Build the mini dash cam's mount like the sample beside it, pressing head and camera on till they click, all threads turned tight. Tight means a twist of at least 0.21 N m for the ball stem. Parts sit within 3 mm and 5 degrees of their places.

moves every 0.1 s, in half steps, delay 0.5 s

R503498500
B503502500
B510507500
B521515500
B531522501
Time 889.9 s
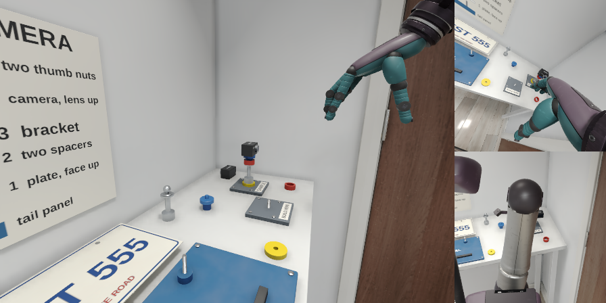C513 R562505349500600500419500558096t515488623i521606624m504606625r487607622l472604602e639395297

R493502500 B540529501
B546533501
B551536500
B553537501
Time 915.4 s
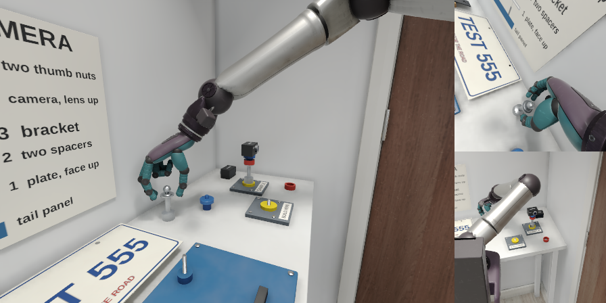C513 R465548361500600500401500484035t515522624i523571626m506572625r490540566l478539560e565448361

Rt500499500i500499500m500495500
Rt500503499i500498499m500499499
Rt501510498i499497499m500498499r500500498l501500498
Rt501516496i499494498m500496498r500500497
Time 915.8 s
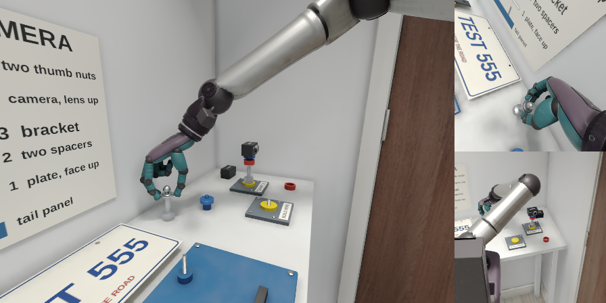C513 R465548362500600500401500484026t515525624i523566626m506566625r490540566l478539560e565448361

Rm500495498r500500497l501500497
Rt501514497i499492498m500493498r500500497
Rm500493497r500500497l501500497
R501490498499498502500r500500497
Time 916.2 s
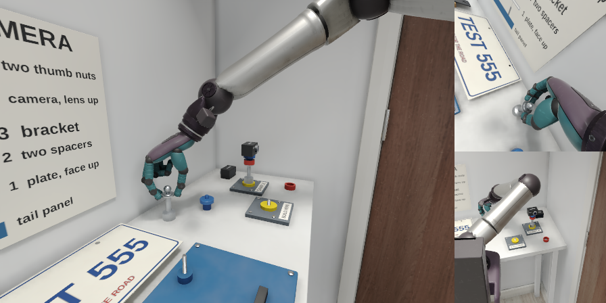C513 R465548362500600500401500484025t515525624i524564625m506564625r490540566l479539559e565448361

R501474498499494502500r500500497l500500498
R512458501500482500500r500500497l500500498
R528448503502464501500e554530515
R552446507502442501500t502515496m499494498r500501498l500501498e572552521
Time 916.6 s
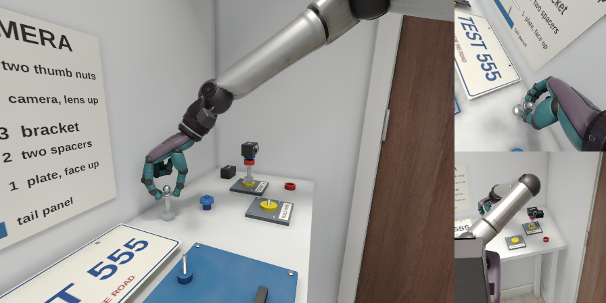C513 R465548362500600500401500484023t515526624i524564626m507564625r490540562l479539556e565448361

R580448510500426500500e579564521
R600454512500414500500
R614462515500408500500r499501499l500501499
R621470515500406500500
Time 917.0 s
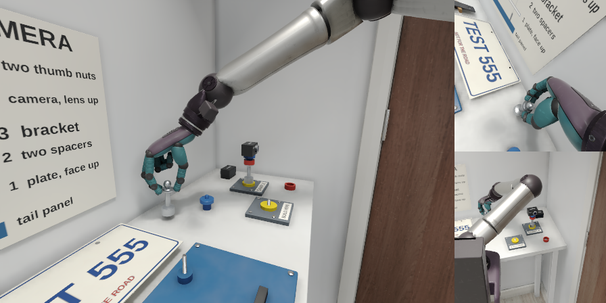C513 R466544362500600500402500478023t515526624i524563626m507564625r491540559l479539553e567448361

R626478514498406499500
R628484515498406499500r500502499l500501499
R626492514498406499500e522518501
R624500515500406497500e517514500
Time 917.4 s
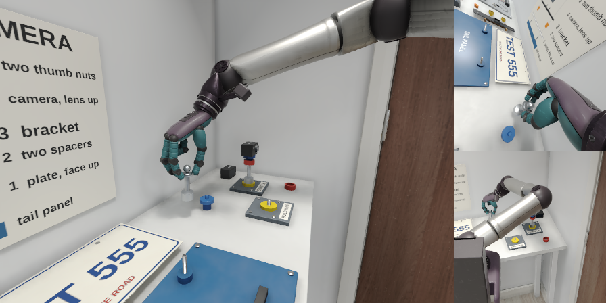C513 R479536363500600501420500440023t515526624i524564626m506564625r491541557l479540552e580457364

R619508514500406497500
R605516513500412497500
R586524509500420497500
R561528505500436497500
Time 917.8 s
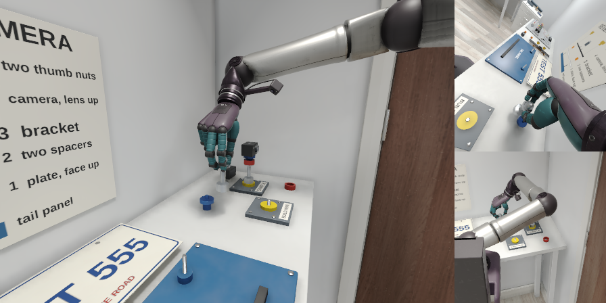C513 R499533367499600501462500407023t515526624i524564626m506564625r490542556l478541551e587461365

R539530501500452497500
R520524500501470498500
R508514499501484498500
hold
